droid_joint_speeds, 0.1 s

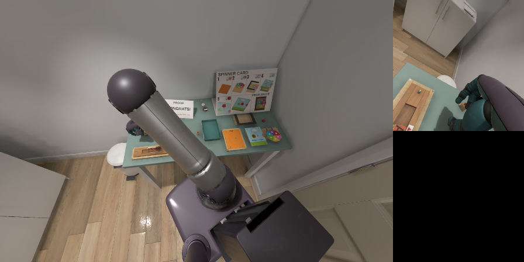R joints -25 44 -21 101 -94 -36 63, 557 173 106, 3 -2 -100, 57 82 0, 15, tips 15 25 124, 15 68 125, 6 43 74, -10 41 66, -22 39 60. Torso joints 720. Base. Head -32 56. Camera 3 117 794, 47 -30 -83, -53 -85 0

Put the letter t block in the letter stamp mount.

[-0.33, 0.04, 0.03, -0.07, 0.55, 1.16, 1.08, 0.84, 0.000, 0.000, 0.000, 0.000, 0.000, 0.000, 0.000, 0.000, 0.000, 0.000, 0.000, 0.000, 0.000, 0.000, 0.000, 0.000, 0.000, 0.000, 0.00, 0.00, 0.00]
